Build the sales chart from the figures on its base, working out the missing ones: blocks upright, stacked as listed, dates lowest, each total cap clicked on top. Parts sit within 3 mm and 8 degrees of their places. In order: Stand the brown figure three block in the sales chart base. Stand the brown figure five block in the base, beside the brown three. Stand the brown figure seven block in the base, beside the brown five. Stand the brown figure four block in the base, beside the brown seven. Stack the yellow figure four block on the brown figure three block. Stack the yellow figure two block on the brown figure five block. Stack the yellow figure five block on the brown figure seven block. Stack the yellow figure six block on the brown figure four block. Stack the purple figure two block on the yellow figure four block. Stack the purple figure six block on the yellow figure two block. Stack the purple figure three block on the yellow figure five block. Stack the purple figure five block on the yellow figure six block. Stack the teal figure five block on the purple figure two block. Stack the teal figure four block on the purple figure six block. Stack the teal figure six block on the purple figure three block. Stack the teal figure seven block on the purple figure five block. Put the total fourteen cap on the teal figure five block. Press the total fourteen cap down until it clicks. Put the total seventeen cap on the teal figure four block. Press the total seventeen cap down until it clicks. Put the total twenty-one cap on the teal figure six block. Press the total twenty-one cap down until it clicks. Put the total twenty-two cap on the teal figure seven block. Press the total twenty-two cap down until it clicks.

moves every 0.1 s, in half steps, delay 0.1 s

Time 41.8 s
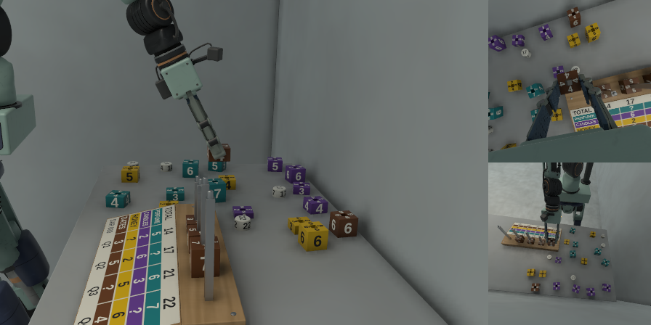C516 R491553469544590508518500402043e409420450

R506472413e459508425
R503468399e451512420
R502464391500500500500
R500466392
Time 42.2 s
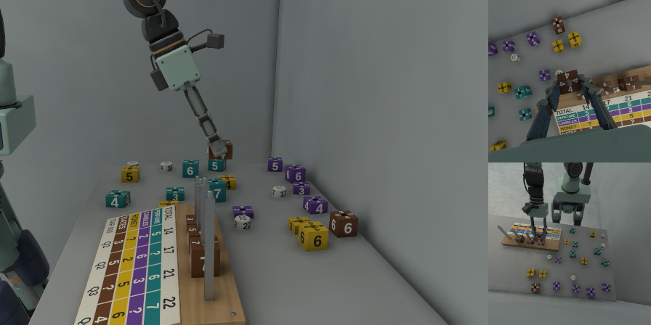C516 R492547452543590509518501402043e402422438

R500466394
R500466392
R500466392
R502468393
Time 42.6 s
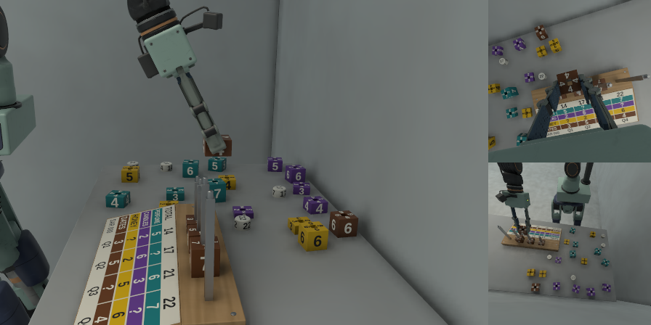C516 R493538426543590509518501402043e388428419

R502470393e469532451
R502476393e476536452
R501484396498502500500e484538455
R501496401e492538459
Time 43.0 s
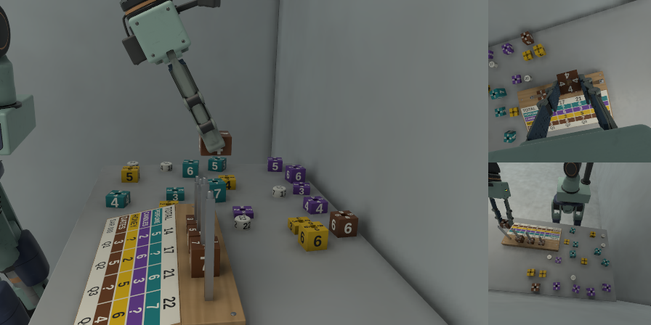C516 R493533403543590509518501402043e382436408

R501510418
R502522436
R501528462
R500526482
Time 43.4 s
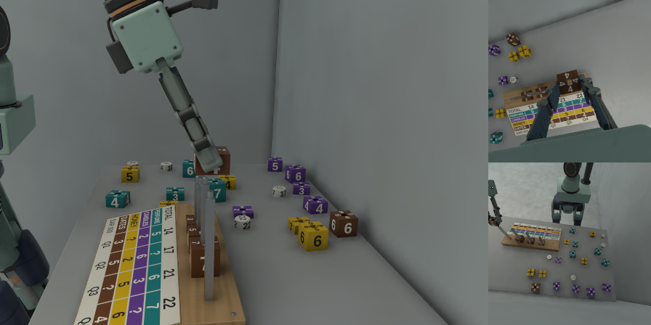C516 R494537389543590509517501402043e383443402

R499518494
R500508498
hold
R500500500
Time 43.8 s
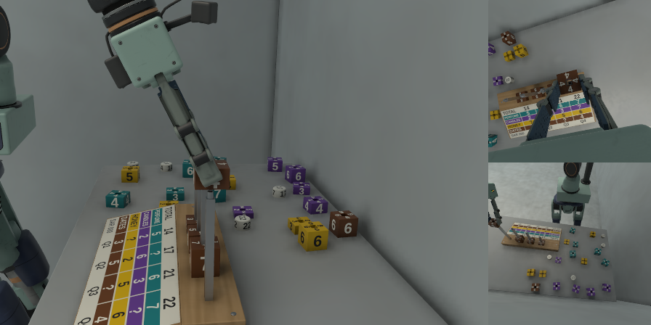C516 R494539388544590508517500401043e383444401

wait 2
R500504502
R500508502
R500518502502500502500
R500530502
R500546500
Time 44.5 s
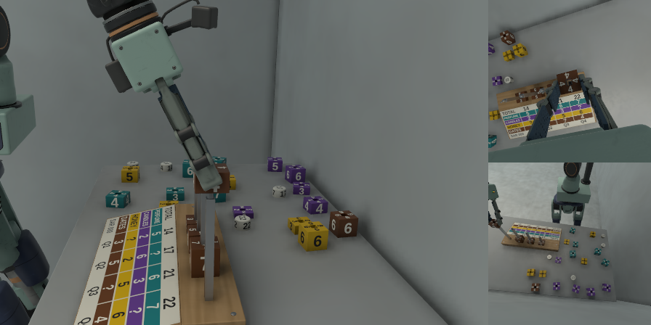C516 R494542388543590509517501401043e385446400

R498558500
R500574500
R500584500
R500588500e522540478
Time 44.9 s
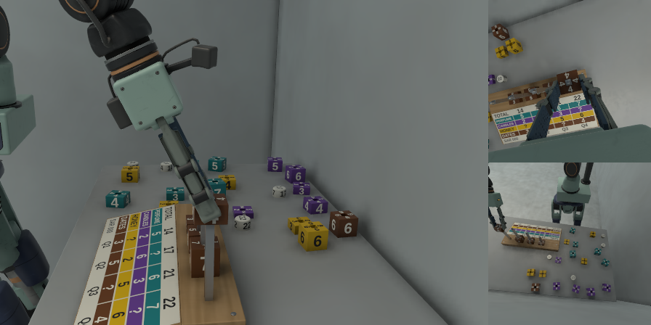C516 R494556388543590509517502402043e389452396

R500588500
R500580500
R500572500
R500554500
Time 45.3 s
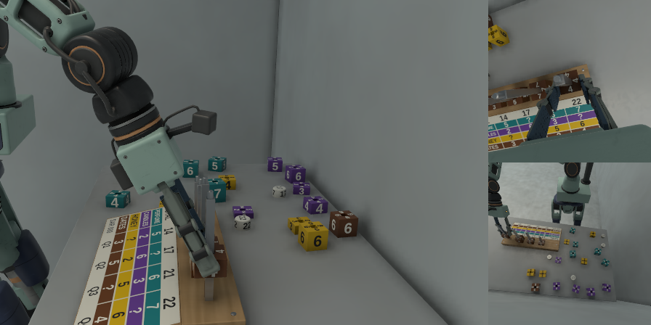C516 R494575388543590509517502401043e394461392

R500540500
R500522500
R500510500
hold
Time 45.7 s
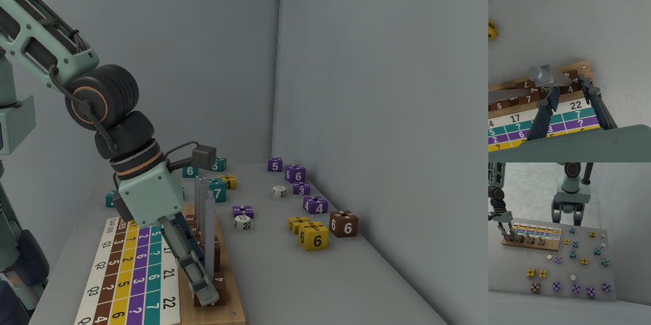C516 R494582388543590509517501401043e396463391

hold
R500502500500500500515
hold
hold
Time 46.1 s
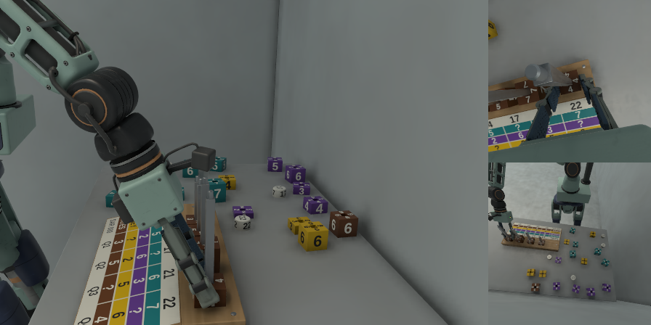C516 R494583388543590509517501401057e396463391

hold
R500496500
R500494500
R500482500
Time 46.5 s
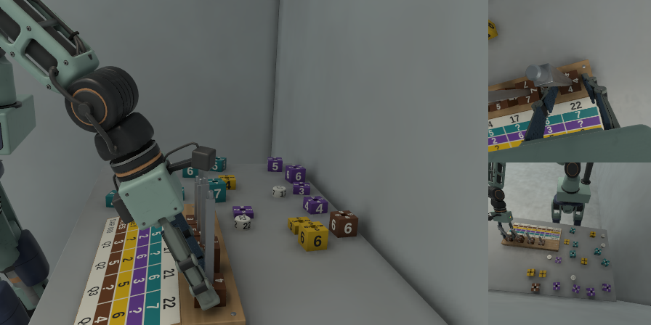C516 R494582388543590509517501401058e396463391

R500462500
R500438500
R498416500e469464513
R500400500
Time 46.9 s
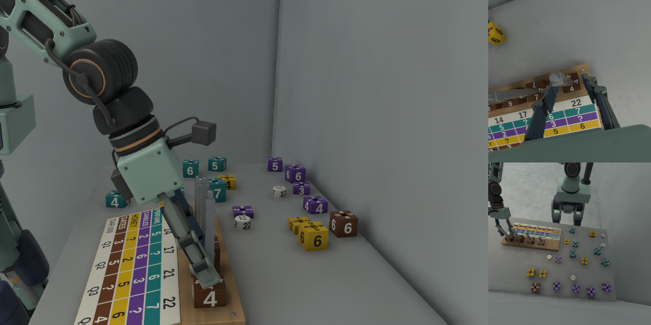C516 R494569388543590508517501401058e392457394

R500390500
R500388502
R501390506
R501398516500500502500
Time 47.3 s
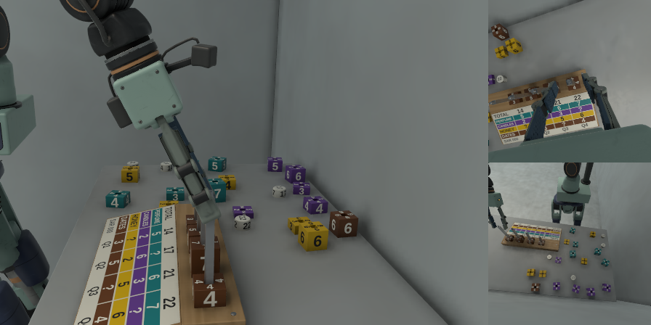C516 R494545389543590508517501401058e385446400

R501414534500500504500e489460533
R503440556500500504500e497462534
R503468578501500506500e510460541
R503496598499500508500e524462546
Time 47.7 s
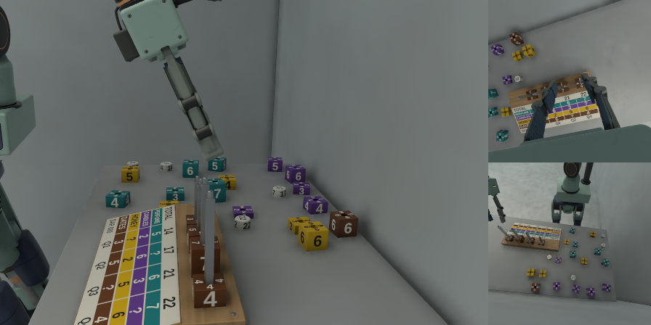C516 R494532397541591508517501401058e384439406

R504518606499500510500
R504530608499500510500
R504536606499500510500
R502536608499500510500
